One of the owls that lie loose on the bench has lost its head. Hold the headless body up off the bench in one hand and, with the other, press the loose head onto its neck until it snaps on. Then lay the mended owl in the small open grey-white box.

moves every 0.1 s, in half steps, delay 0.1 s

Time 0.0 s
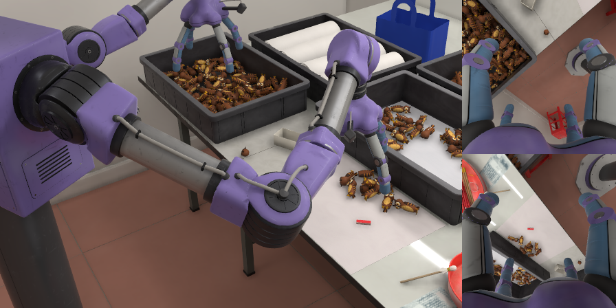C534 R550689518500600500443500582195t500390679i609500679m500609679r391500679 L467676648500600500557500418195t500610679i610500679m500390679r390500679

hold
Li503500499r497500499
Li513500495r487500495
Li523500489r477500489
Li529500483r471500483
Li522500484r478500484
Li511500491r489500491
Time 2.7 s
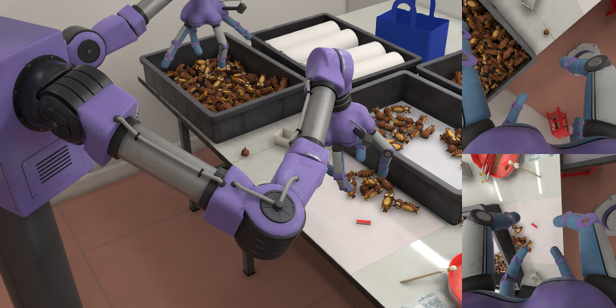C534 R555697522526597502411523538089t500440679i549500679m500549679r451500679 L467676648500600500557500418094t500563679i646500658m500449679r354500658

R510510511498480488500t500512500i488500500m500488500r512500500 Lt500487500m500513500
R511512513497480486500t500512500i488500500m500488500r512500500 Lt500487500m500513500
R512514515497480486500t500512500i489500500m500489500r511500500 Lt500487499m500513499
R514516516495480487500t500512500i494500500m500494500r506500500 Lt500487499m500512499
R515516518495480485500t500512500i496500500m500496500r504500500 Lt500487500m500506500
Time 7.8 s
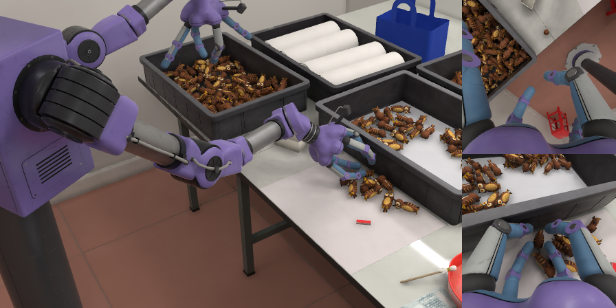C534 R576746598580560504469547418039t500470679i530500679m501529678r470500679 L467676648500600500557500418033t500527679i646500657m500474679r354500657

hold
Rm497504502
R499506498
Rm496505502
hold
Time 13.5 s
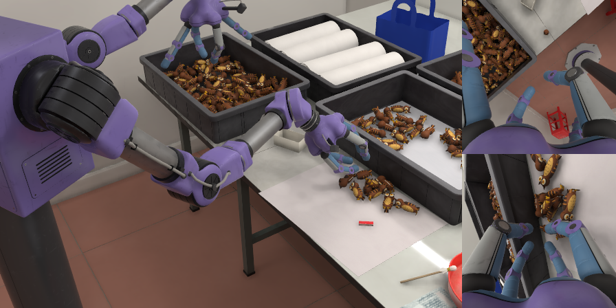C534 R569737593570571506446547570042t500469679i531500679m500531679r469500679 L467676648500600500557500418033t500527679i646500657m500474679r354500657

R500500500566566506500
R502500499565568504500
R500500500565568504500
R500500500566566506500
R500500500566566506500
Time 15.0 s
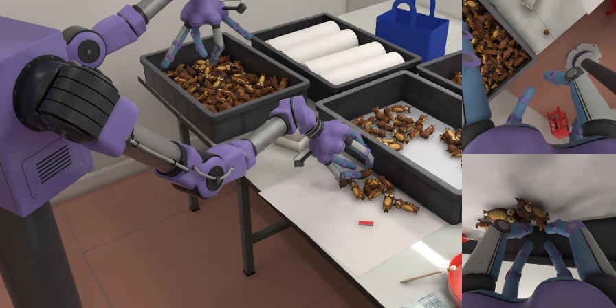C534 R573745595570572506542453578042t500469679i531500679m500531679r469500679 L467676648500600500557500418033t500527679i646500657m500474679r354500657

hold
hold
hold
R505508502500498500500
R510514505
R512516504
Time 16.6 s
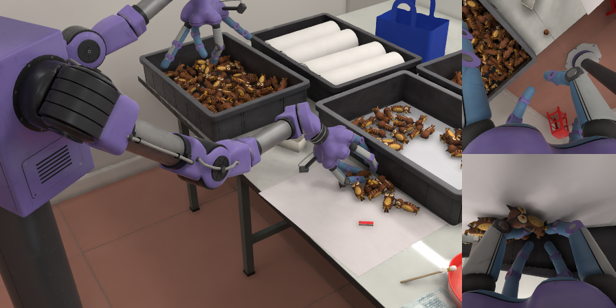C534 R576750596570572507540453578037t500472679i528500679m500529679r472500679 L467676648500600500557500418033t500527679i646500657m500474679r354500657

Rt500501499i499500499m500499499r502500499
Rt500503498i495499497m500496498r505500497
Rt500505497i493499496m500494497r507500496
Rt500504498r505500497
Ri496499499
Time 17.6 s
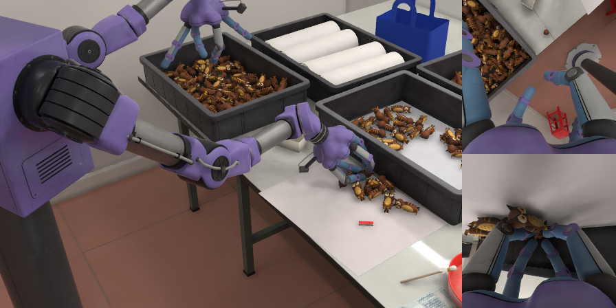C534 R576750596570572507540453578024t500477678i522502677m500520676r482500676 L467676648500600500557500418033t500527679i646500657m500474679r354500657

R496486499
R496484499
R497486499t500504499m500499500r501500500
R497488499
R497488499
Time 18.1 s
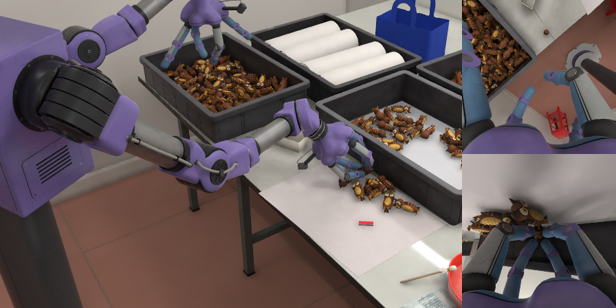C534 R575746596569572507540453578022t500477678i521502677m500519676r483500676 L467676648500600500557500418033t500527679i646500657m500474679r354500657

Rt500504498i496496499m500499500r501500500
hold
hold
R489492500
R474484499500498500500
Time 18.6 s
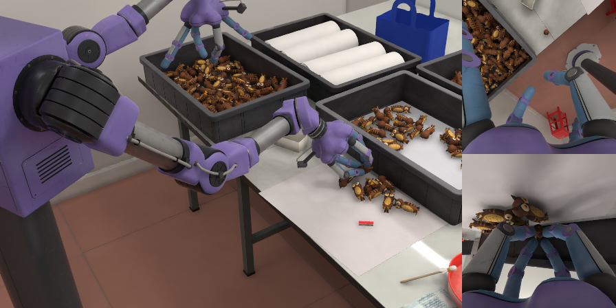C534 R574745596570572507540453579021t500477678i521502678m500518676r484500676 L467676648500600500557500418033t500527679i646500657m500474679r354500657

R456486503500490500500
R445490507500482500500
R438492510500476500500
R436492512500476500500i497496498m500501500r499500500
R445494511500478500500i497496499
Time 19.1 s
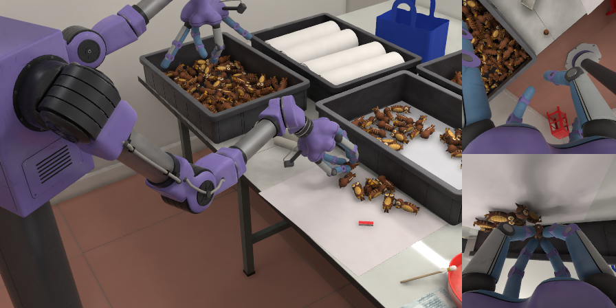C534 R561741597568572517529453583021t500477678i521502678m500518676r484500676 L467676648500600500557500418033t500527679i646500657m500474679r354500657

R458496509499484498500
R478498504
R492500501500498500500t500504498i495495498m500499500r501500500
R500500500
hold
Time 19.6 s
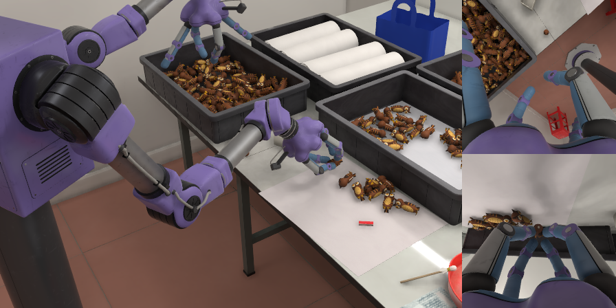C534 R553740599566571523520453586021t500478678i521501678m500519676r483500676 L467676648500600500557500418033t500527679i646500657m500474679r354500657

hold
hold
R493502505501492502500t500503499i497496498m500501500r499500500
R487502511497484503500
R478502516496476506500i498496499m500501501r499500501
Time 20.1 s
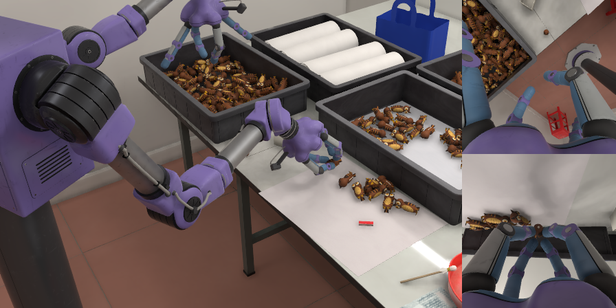C534 R551741600564572526516454587022t500477678i521501678m500519676r484500676 L467676648500600500557500418033t500527679i646500657m500474679r354500657

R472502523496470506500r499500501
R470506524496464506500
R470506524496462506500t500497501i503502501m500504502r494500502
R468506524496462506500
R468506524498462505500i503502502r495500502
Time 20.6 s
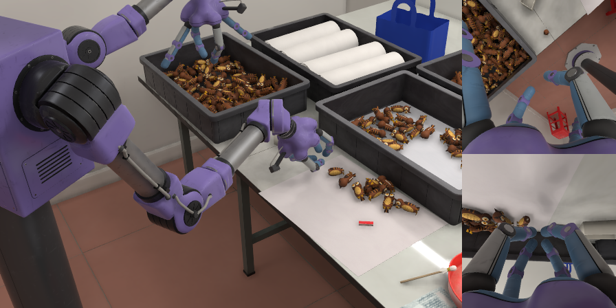C534 R543742607549577541489458590025t500477678i522500678m500522678r479500678 L467676648500600500557500418033t500527679i646500657m500474679r354500657

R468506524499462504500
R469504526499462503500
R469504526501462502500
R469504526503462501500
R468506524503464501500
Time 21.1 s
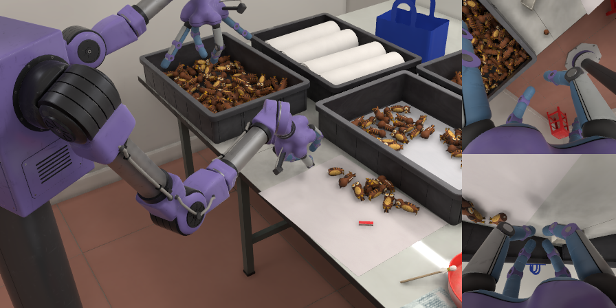C534 R533743614531578555459458581027t500477678i523500679m500523678r477500679 L467676648500600500557500418033t500527679i646500657m500474679r354500657

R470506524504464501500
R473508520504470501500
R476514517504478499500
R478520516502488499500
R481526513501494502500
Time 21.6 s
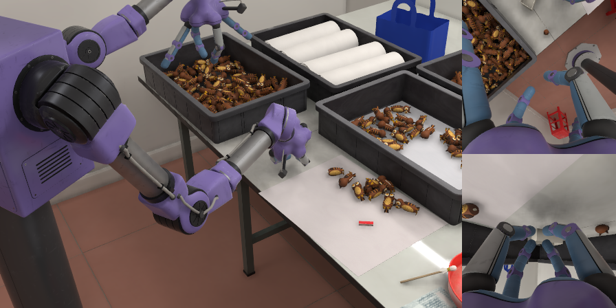C534 R526746620517576563441457568027t500476678i523500679m500523678r477500679 L467676648500600500557500418033t500527679i646500657m500474679r354500657

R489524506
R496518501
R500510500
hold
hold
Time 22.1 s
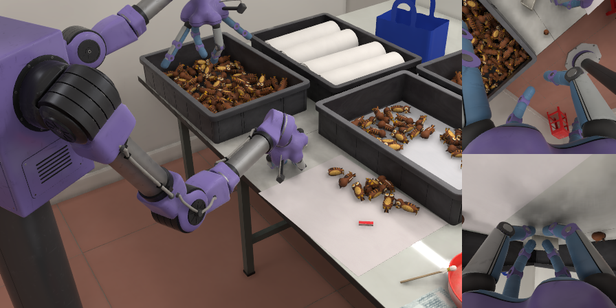C534 R524750621516576563441456568027t500476678i523500679m500523678r477500679 L467676648500600500557500418033t500527679i646500657m500474679r354500657

hold
R505480490t500492500i508500499m500508500r492500500
R510462481500502500500
R519460476496514501500i507500500
R523470475495526504500i503500501
R525480480493532505500
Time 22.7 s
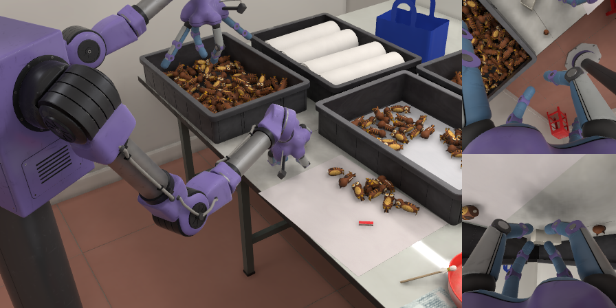C534 R527743617520577561446457572042t500469678i531500678m500531678r469500679 L467676648500600500557500418033t500527679i646500657m500474679r354500657

R524490483493536505500
R523494487495538504500
R522496486495538504500
R524496485496538501500
R522496486496538501500
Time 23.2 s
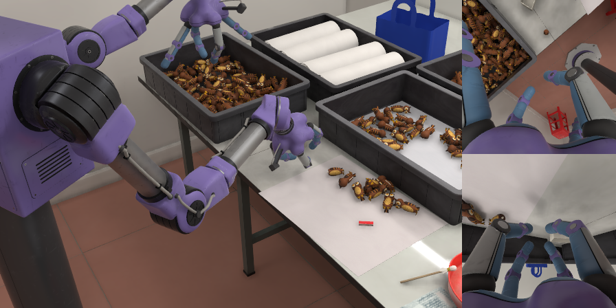C534 R535741612535581548475459588043t500469678i531500679m500531678r469500679 L467676648500600500557500418033t500527679i646500657m500474679r354500657

R522496486497538499500
R522496486497540499500
R522498486499540498500
R523496487501538496500
R524496485501538496500
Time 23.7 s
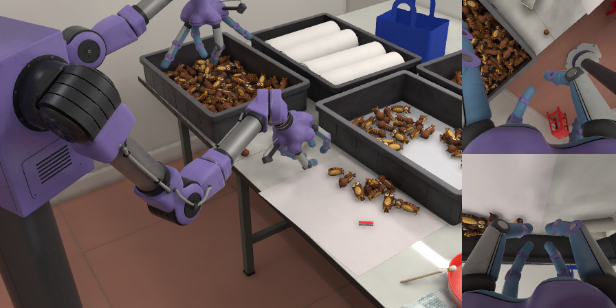C534 R541740607550581531508460591043t500469678i531500679m500531678r469500679 L467676648500600500557500418033t500527679i646500657m500474679r354500657

R522496486502538495500
R522498486502538493500
R522496486502536493500
R522496486504534492500
R521500486503532490500
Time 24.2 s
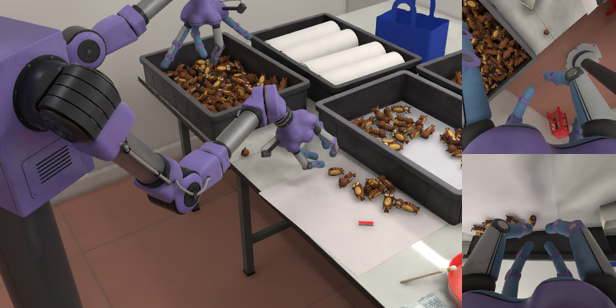C534 R548739603562577514537456582043t500469678i531500679m500531678r469500679 L467676648500600500557500418033t500527679i646500657m500474679r354500657

R518510491504524492500
R516522496502514495500
R516528498
R511528502500502500500
R506518500
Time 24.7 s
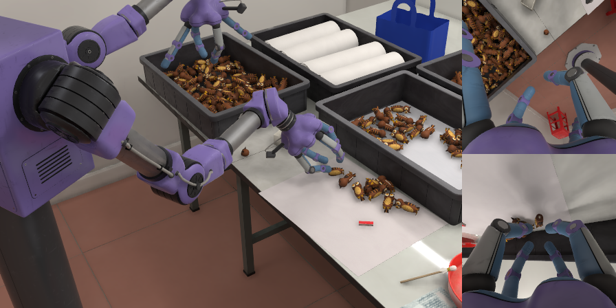C534 R553744601567574505547453575043t500469678i531500679m500531678r469500679 L467676648500600500557500418033t500527679i646500657m500474679r354500657

R502506499
hold
hold
hold
R504506501500502500500
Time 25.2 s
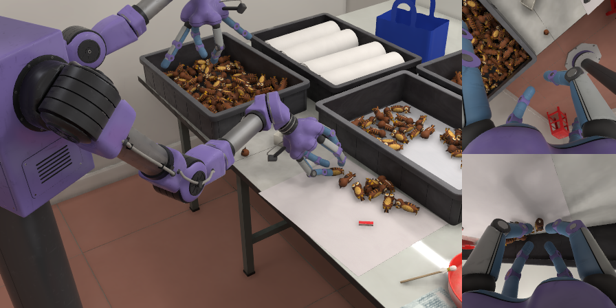C534 R554745601567574505547453574043t500469678i531500679m500531678r469500679 L467676648500600500557500418033t500527679i646500657m500474679r354500657

R511512502
R511512502500502500500
R506512500500502500500
R504512499
R502512499
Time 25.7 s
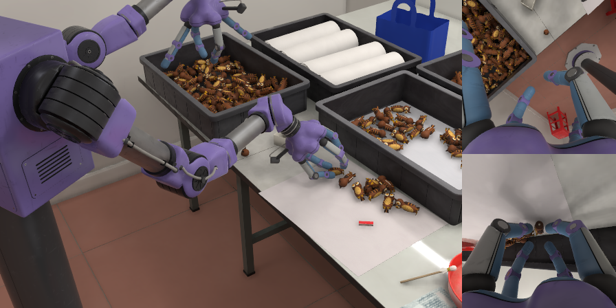C534 R556749601567574504549453574043t500469678i531500679m500531678r469500679 L467676648500600500557500418033t500527679i646500657m500474679r354500657

hold
hold
hold
hold
Rt500511500i487500500m500489500r512500500
hold
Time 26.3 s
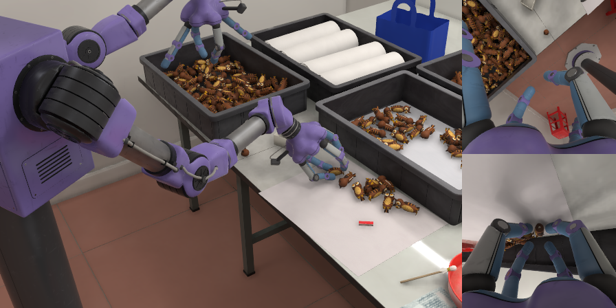C534 R556749601567574504548453574038t500471679i529500680m500529679r471500679 L467676648500600500557500418033t500527679i646500657m500474679r354500657

Rt500511500i492500499m500489500r511500500
Rt500501499i496499497m500498498r503500498
Rt500502497i491497494m500496496r504500496
Rt500502496
Rt500507497i491496496m500495498r506500497
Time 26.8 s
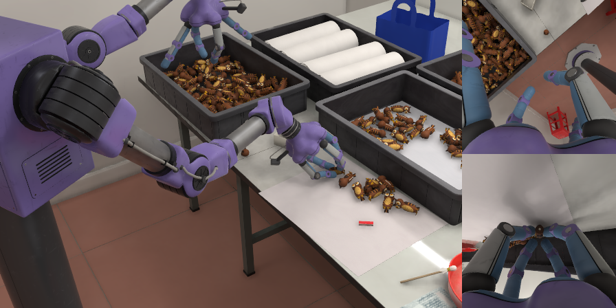C534 R556749601567574504548453574022t500476678i521502678m500518676r483500676 L467676648500600500557500418033t500527679i646500657m500474679r354500657

Ri491498497r504500499
R500502500i492497497
hold
hold
Rt500504498i494495498m500501501r499500501
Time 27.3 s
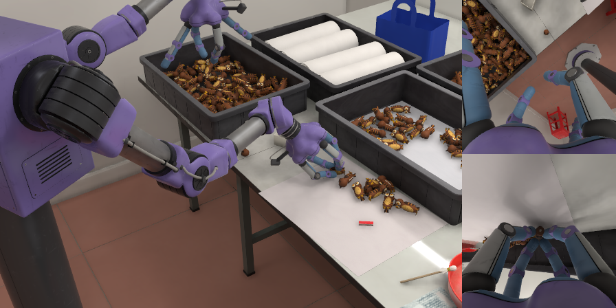C534 R556750601567574504549453574017t500478678i519505678m500515675r487500675 L467676648500600500557500418033t500527679i646500657m500474679r354500657

Rt500503499i497495499m500504502r496500502
R500502500t500502499i498495499
hold
hold
hold
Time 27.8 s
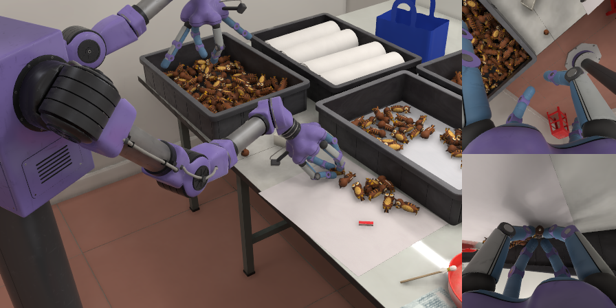C534 R556750601567574504549453574021t500477679i520504678m500518676r483500677 L467676648500600500557500418033t500527679i646500657m500474679r354500657

hold
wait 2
R500492500
R500484500
R500482500
R500484500
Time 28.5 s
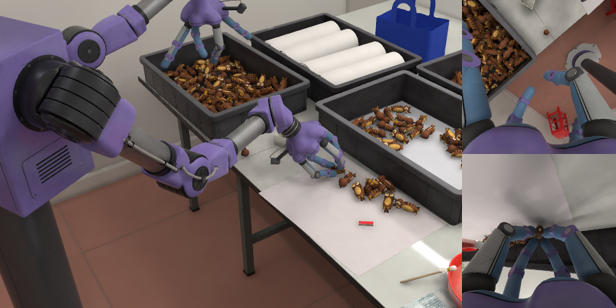C534 R556748601567574504548453574021t500477679i520504678m500518677r483500677 L467676648500600500557500418033t500527679i646500657m500474679r354500657

R501490502
R500496500
hold
hold
hold
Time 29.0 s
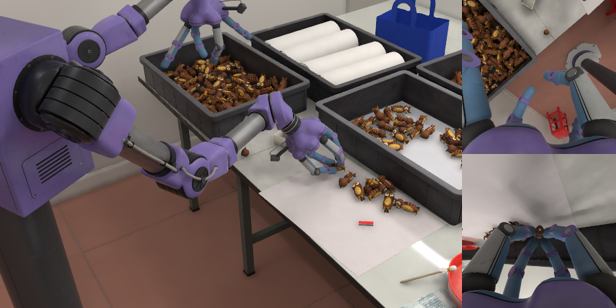C534 R556746601567574504549453574021t500477679i520504678m500518677r483500677 L467676648500600500557500418033t500527679i646500657m500474679r354500657

R492482503 L501504497497504497500
R481464507499498498500 L504506494495510493500
R471458521499488492500 L505510492493516492500
R468466535500476489500 L507514489490518491500
R473478537501468491500t500504498i495496498m500499500r501500500 L509516488489520487500
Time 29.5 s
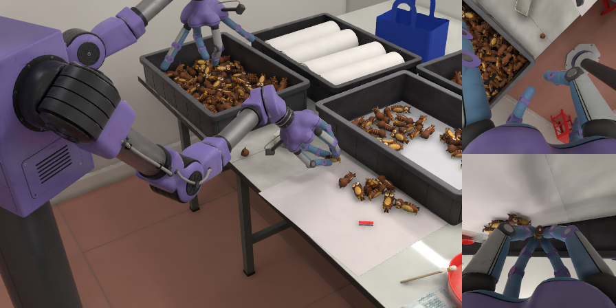C534 R551738605569571510539451578021t500477679i520504678m500518677r483500677 L469678646505600495548493413033t500527679i646500657m500474679r354500657

R479488529503466497500t500505498i494496497m500498499r502500499 L509516488490522484500
R484494521507464502500i493496497m500497499 L510516488490524484500
R488496515508464504500t500506497i493496496m500497498r503500498 L510518486489524483500
R491498510508462505500 L510516486491522482500
R491496510508462505500i493496497m500498499 L508518487491522482500
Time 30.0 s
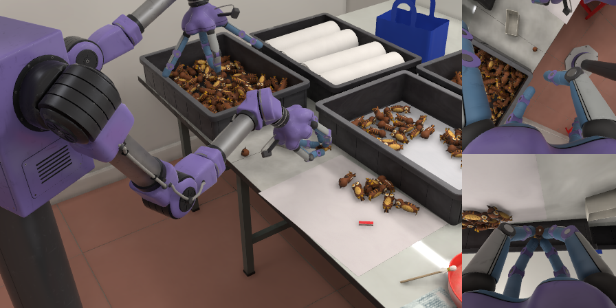C534 R546736612561571536513447584018t500478679i518505677m500515675r486500675 L472682642518597484526479406033t500527679i646500657m500474679r354500657

R493494509508464505500 L510516488491522482500
R491494510508464504500 L509518488491522482500
R490492508508462504500 L510518488493522481500
R489490506508462504500 L510518486493522479500
R491490505507462502500 L510518486493522479500
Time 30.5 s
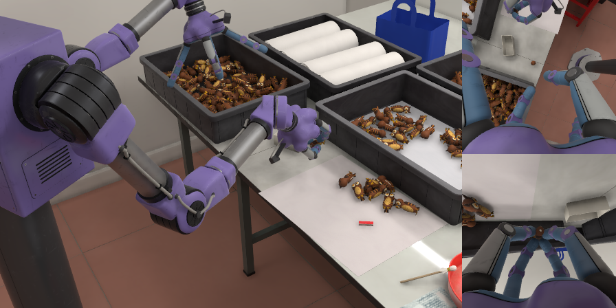C534 R542733615543569558487442580016t500478678i518505677m500514675r486500675 L475686638530591472501470405033t500527679i646500657m500474679r354500657

R491490505505462502500 L509518488494520479500
R493488505505462502500 L510518488494520479500
R495488504505462502500 L510518486496520478500
R497492503504462501500 L510516486496520478500
R498492501504460501500 L510518486496520478500
